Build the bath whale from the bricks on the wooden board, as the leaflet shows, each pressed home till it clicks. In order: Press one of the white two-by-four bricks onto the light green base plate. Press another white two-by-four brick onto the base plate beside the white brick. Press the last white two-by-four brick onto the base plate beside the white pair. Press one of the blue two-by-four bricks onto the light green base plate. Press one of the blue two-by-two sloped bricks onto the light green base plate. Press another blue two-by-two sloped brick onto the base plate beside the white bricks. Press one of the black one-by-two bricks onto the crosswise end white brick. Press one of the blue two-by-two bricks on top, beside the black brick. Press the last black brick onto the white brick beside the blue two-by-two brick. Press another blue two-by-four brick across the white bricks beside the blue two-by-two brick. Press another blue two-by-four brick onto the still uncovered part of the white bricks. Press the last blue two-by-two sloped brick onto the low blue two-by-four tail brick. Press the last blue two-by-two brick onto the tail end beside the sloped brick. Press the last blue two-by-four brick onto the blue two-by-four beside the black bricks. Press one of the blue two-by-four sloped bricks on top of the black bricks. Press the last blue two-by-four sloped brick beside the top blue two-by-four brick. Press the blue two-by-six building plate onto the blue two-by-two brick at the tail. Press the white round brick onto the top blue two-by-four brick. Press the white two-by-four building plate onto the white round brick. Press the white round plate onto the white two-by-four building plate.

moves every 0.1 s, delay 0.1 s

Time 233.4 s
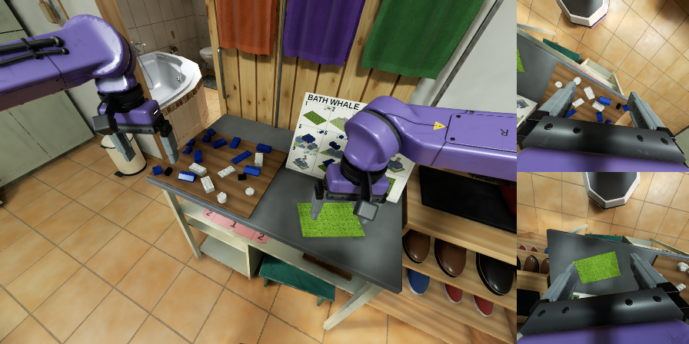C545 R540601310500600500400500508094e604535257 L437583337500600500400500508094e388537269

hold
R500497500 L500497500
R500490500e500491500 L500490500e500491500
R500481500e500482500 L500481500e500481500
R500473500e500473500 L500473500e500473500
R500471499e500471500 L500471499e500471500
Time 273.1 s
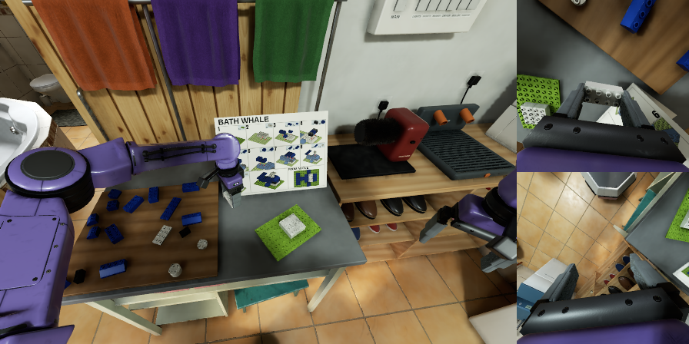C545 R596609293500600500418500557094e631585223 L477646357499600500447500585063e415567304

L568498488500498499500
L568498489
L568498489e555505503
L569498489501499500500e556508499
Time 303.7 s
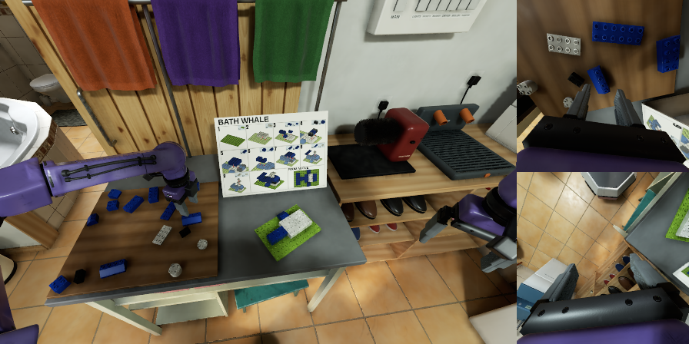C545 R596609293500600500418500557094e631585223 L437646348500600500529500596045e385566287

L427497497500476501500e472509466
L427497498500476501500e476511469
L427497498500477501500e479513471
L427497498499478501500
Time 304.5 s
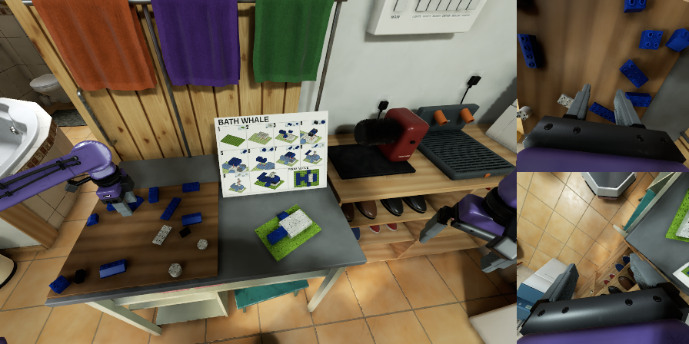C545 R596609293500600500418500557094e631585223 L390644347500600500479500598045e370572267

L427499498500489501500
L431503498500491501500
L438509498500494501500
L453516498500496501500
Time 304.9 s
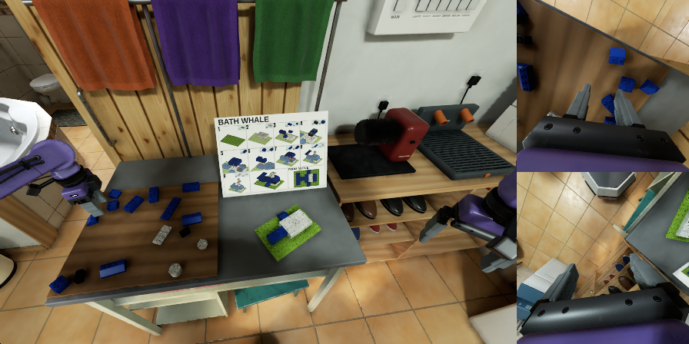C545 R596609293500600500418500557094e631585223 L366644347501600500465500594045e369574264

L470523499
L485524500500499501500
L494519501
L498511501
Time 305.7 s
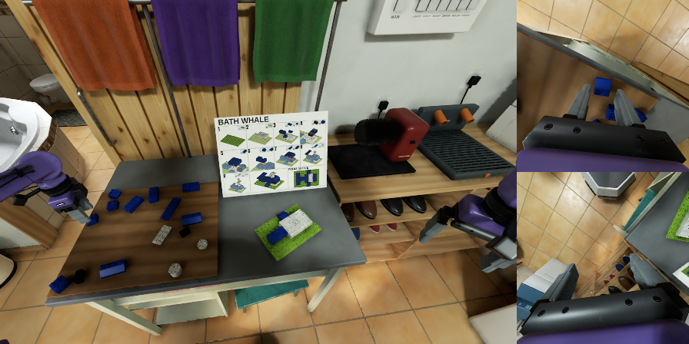C545 R596609293500600500418500557094e631585223 L353653347500600500462500592045e370575267

L500510499500498500500
L500516499
L500518499e501506504
L500516500e501507504
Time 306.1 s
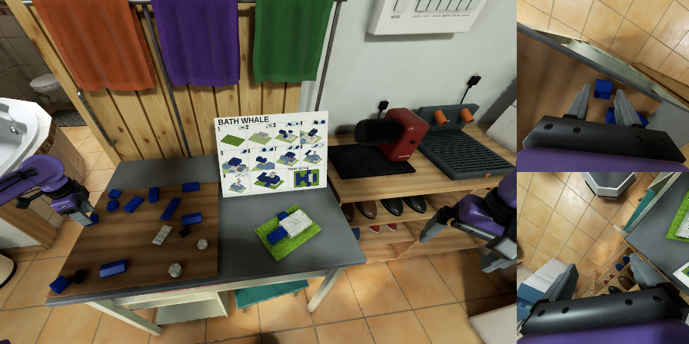C545 R596609293500600500418500557094e631585223 L353657346500600500460500592045e370576268

L500512500
L500507500
hold
hold
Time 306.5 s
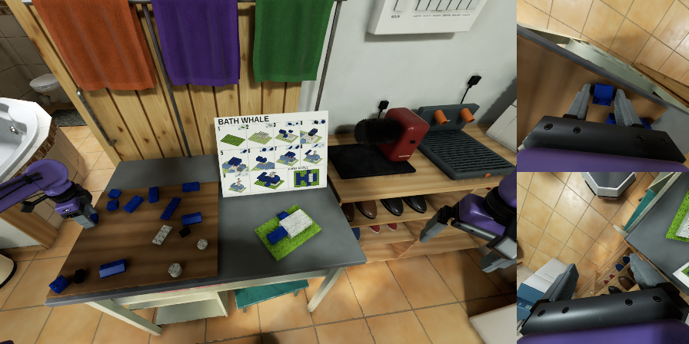C545 R596609293500600500418500557094e631585223 L353660346500600500460500592045e370577269

L501500500500500500460
L500500500500500500460
L500500500500500500460
L500500500500500500490
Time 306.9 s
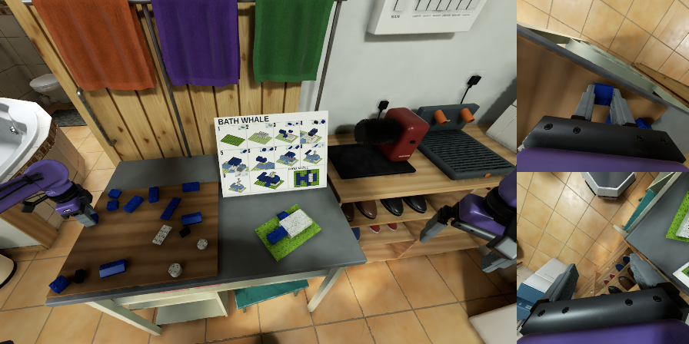C545 R596609293500600500418500557094e631585223 L353660346500600500460500592031e370577269

L500500500500500500490
L500500500500500500490
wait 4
L500490500
L501480500
L506471499
L514468498500499500500
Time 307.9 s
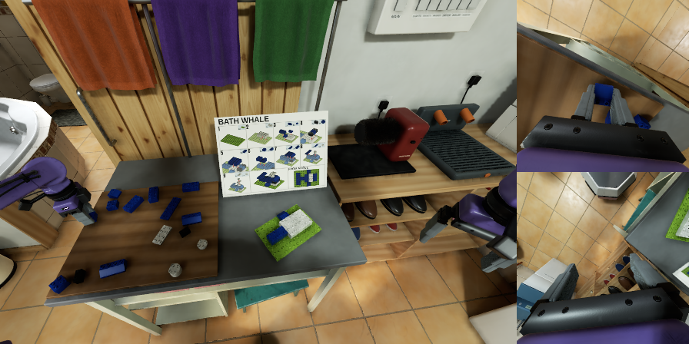C545 R596609293500600500418500557094e631585223 L353657346500600500460500592031e370577268

L530472497500497500500
L546478496500494500500
L560486495499491500500
L568492494499489500500
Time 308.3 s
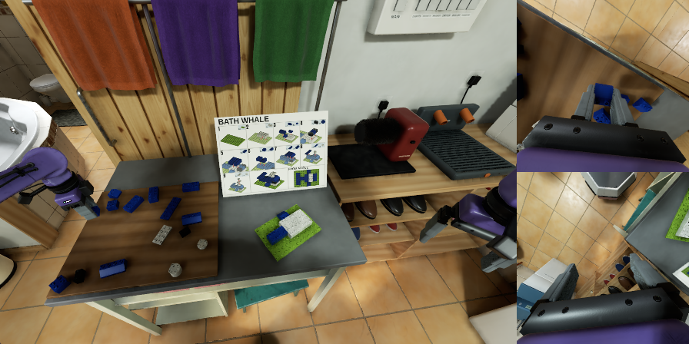C545 R596609293500600500418500557094e631585223 L363648345499600501456499590031e368575264

L572496494499486499500
L573498493500483499500e502497505
L573499493500480499500
L573500493500477499500
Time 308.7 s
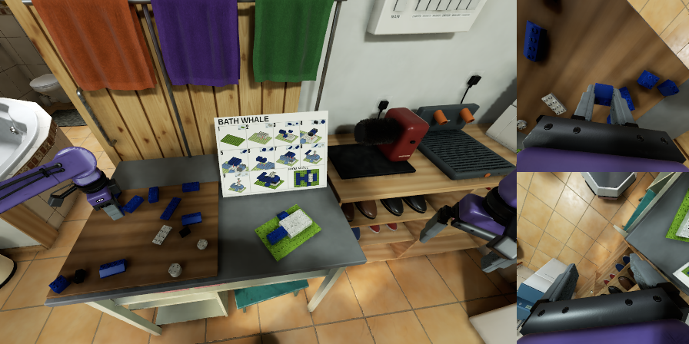C545 R596609293500600500418500557094e631585223 L386646343499600500442499582031e368573263

L573500494500476499500
L574499494500475499500
L574499493500474499500
L574499493500474500500e522482531
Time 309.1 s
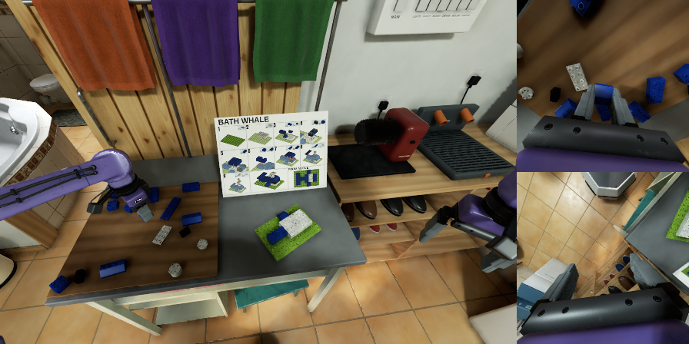C545 R596609293500600500418500557094e631585223 L410646341499600500423499563031e371570268

L573499493500474500500
L573500493500475499500
L573499494500474499500
L573499493500474499500e541479535
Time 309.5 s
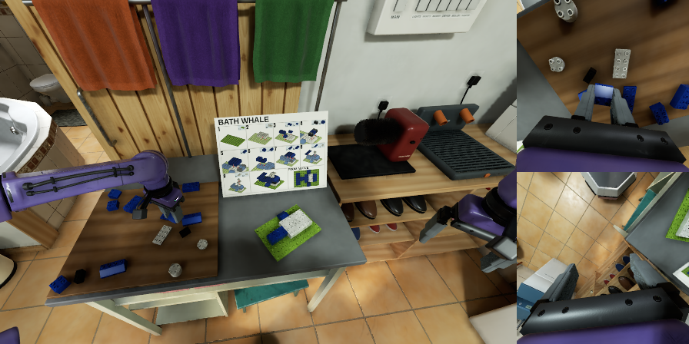C545 R596609293500600500418500557094e631585223 L434646339499600500408499539031e379563279

L574499494500474499500e546480535
L574499494500475499500e550482533
L574499494500475499500e554483531
L574499494500474499500e557485527
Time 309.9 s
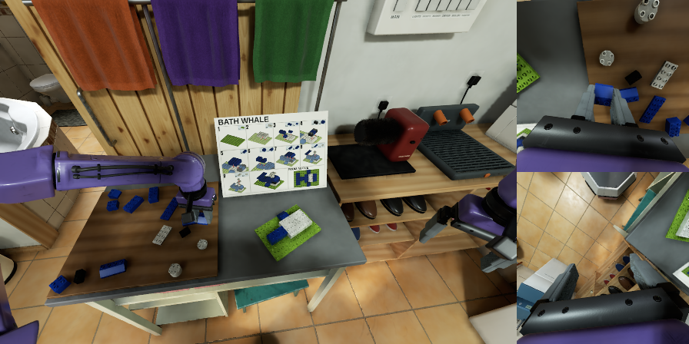C545 R596609293500600500418500557094e631585223 L457645337499600500401499511031e394556290

L574499493500474499500e560487524
L574499494500474499500e563489520
L574499494500475499500e564492516
L574499494500476499500e565495512
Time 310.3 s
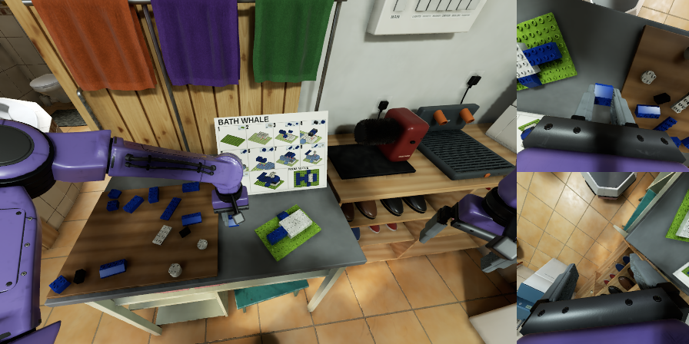C545 R596609293500600500418500557094e631585223 L481645334499600500402499482031e413551298

L574499494500477499500e565498508
L575498494501479499500e565502505
L574499494501482499500e565507502
L574500494500485499500e564512499
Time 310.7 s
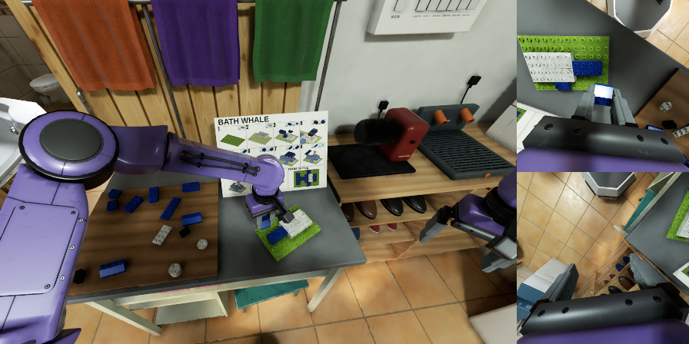C545 R596609293500600500418500557094e631585223 L504645332499600500410499457031e435550302

L571505494500488499500e561517496
L565510494500491499500e556522495
L550517495
L534521497501497499500
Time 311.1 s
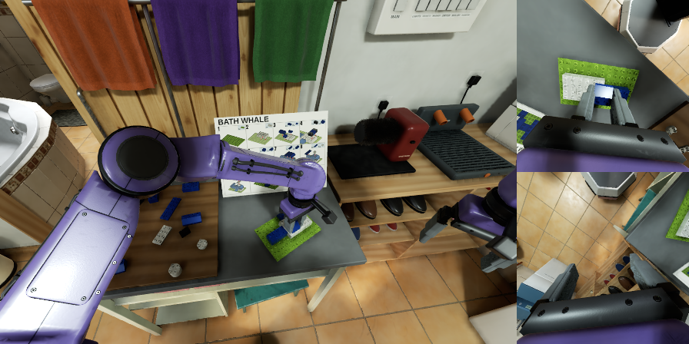C545 R596609293500600500418500557094e630585223 L526647330499600499416499445031e455555301

L517521499
L507517501
L502512501
L500508501
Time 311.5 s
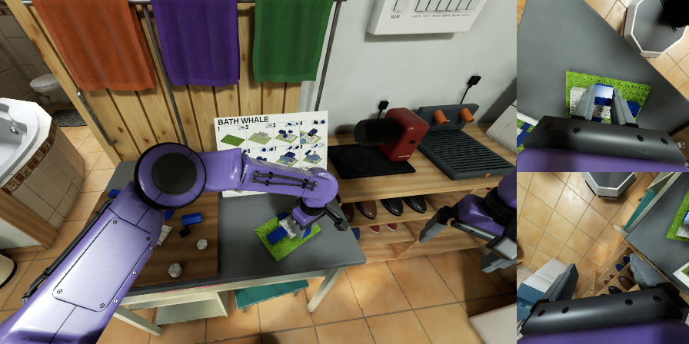C545 R596609293500600500418500557094e631585223 L533653329500600500417500444031e463561300

hold
hold
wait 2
L500503499
L501506499
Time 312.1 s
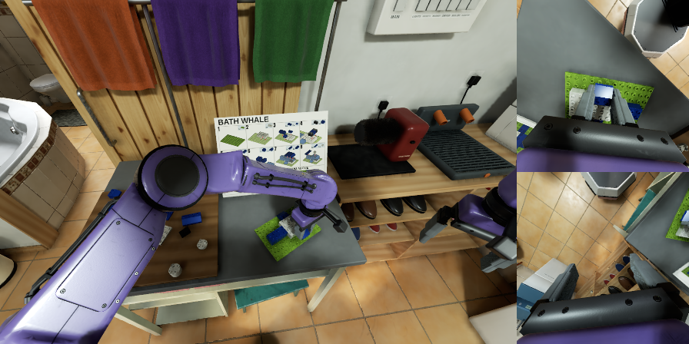C545 R596609293500600500418500557094e631585223 L533655330500600500417500444031e464562300

L501509499
L501511500
L499511501
L498511502
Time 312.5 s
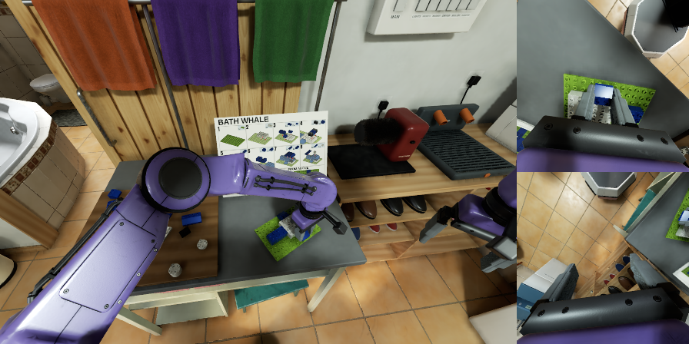C545 R596609293500600500418500557094e630585223 L533658329500600500417500444031e465564300

L498509502
L499508501
L500509500
L500511499e501509502
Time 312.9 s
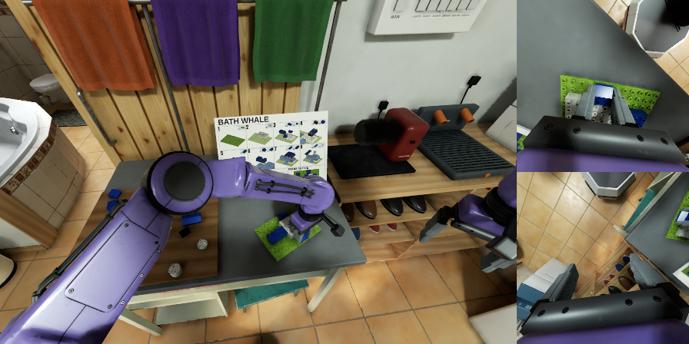C545 R596609293500600500418500557094e631585223 L533661330500600500417500444031e465566300

L500513499e500510502
L500516499
L500508499
L500502499
